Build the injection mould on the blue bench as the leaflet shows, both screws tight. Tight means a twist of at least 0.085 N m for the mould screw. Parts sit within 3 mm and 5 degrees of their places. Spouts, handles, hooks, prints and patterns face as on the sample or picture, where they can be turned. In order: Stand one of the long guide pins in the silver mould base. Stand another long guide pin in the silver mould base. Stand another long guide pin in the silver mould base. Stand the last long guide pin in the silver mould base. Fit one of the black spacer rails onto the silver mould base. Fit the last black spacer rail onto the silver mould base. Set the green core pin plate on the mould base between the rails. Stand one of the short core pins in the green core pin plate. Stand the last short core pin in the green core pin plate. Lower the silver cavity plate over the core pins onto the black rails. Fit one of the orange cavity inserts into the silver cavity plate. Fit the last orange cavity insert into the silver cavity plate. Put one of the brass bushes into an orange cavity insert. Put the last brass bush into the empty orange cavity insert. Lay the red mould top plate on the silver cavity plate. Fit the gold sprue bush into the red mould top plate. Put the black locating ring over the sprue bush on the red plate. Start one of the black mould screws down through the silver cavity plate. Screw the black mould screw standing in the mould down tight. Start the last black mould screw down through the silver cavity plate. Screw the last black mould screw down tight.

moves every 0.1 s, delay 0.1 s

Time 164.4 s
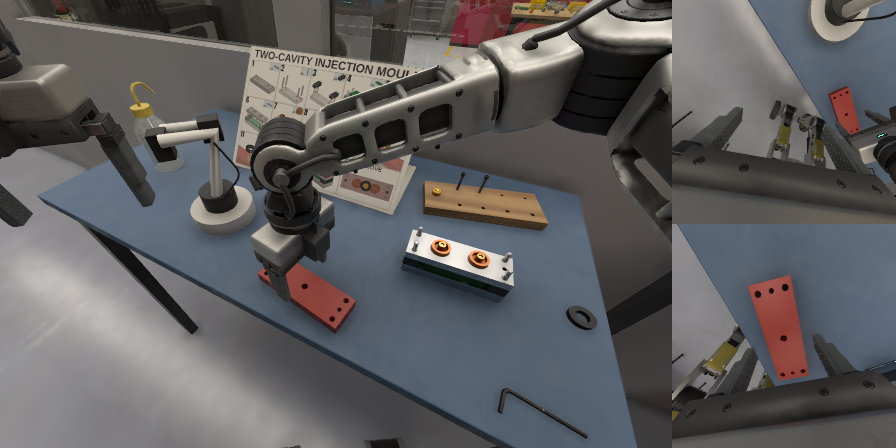C545 R487593310500600499559501581078e556516308 L432550303500600500597500526110e378513259

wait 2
R500505499501500500500
R500510499
R500514499
R499516500
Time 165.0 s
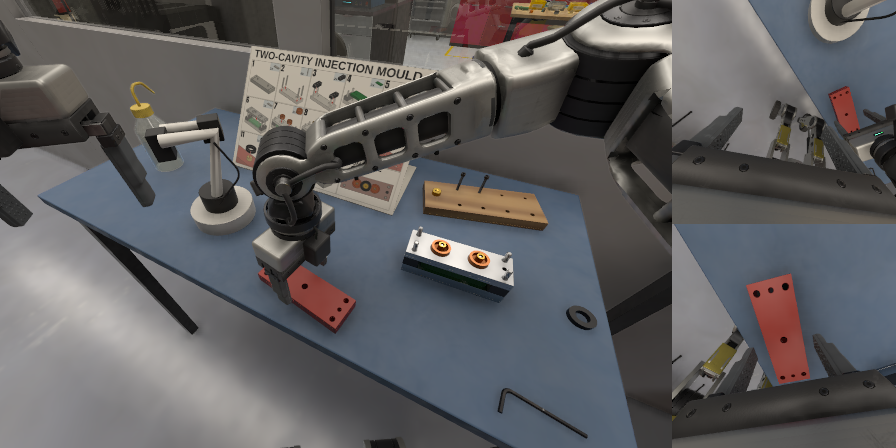C545 R487595310500600500559500581078e555517309 L432550303500600500597500526110e378513259

R499516500
R500514500
R500511500500500499500
R500508500
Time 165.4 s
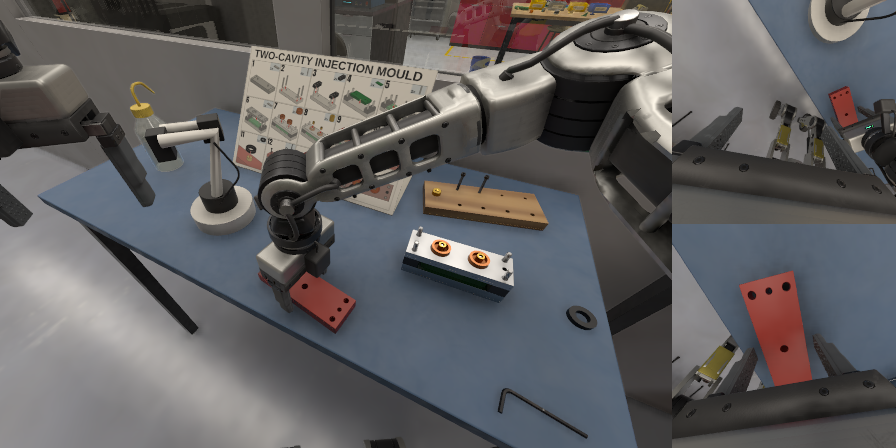C545 R487602309500600500559500581078e554521309 L432550303500600500597500526110e378513259

hold
hold
R500500500
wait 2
R500500500500500500460
R500500500500500500460
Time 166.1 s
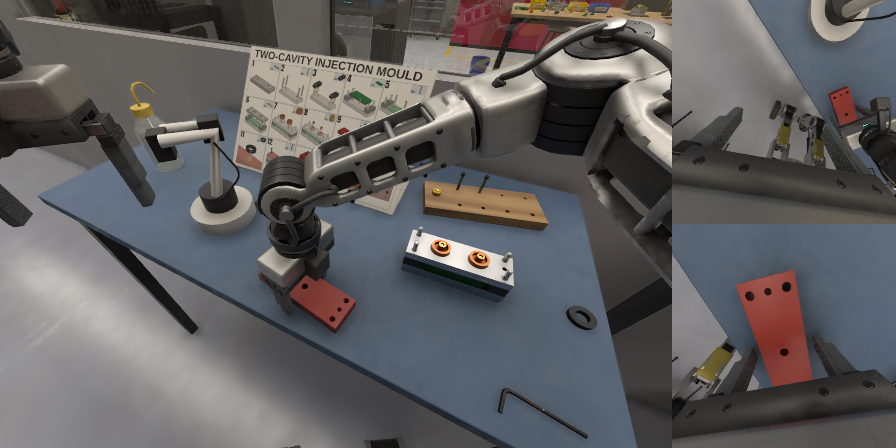C545 R487603309501600500559499581078e553522309 L432550303500600500597500526110e378513259

R500500500500500500460
R500500500500500500490
R500497500500500500490
R500491500500500500490
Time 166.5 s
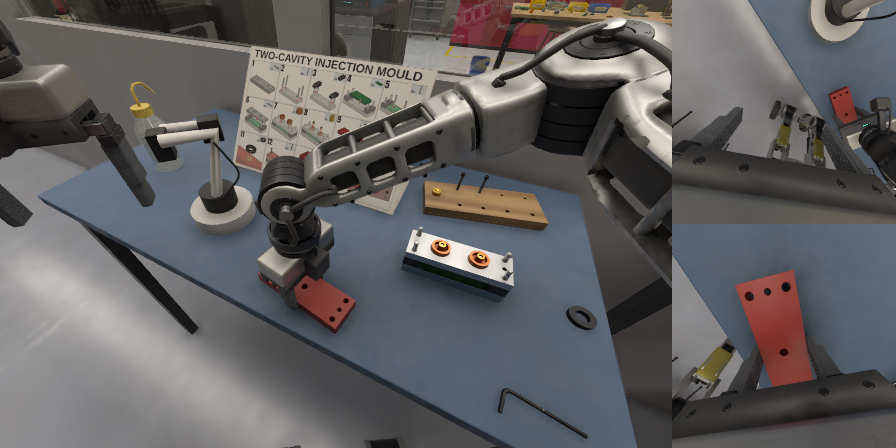C545 R487603309501600500559499581058e553522309 L432550303500600500597500526110e378513259

R502481500
R507471500500499501500
R518467500500498501500
R532470500500497500500e534479493
